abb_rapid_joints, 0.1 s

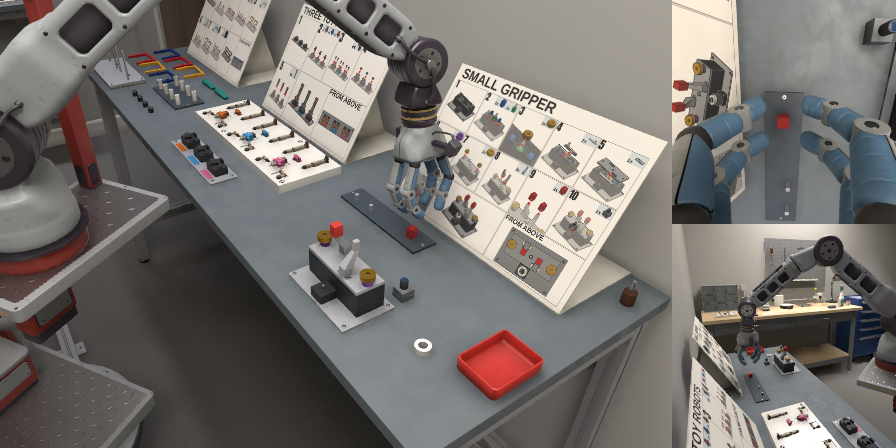R joints -36 44 85 -13 48 164, 824 353 89, 15 -9 -98, -49 -87 1, 29, tips 18 -23 147, 18 22 147, -18 22 146, -18 -22 147. Torso joints 439. Camera 1030 -471 619, -34 75 -56, 91 41 0
MoveAbsJ [-36.0,44.3,85.1,-12.5,47.5,163.5], vmax, fine, tool0;
g_MoveTo 29.0;
Set_thumb [18.2,-22.7,146.9];
Set_index [18.4,22.3,146.7];
Set_middle [-18.4,22.2,146.5];
Set_ring [-18.4,-22.2,146.6];
Set_torso [439.3];

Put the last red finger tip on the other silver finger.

MoveAbsJ [-35.9,46.1,86.2,-13.1,44.4,164.4], vmax, fine, tool0;
Set_thumb [18.2,-22.8,146.9];
Set_index [18.4,22.1,146.7];
Set_middle [-18.4,22.3,146.4];
Set_ring [-18.4,-22.3,146.6];
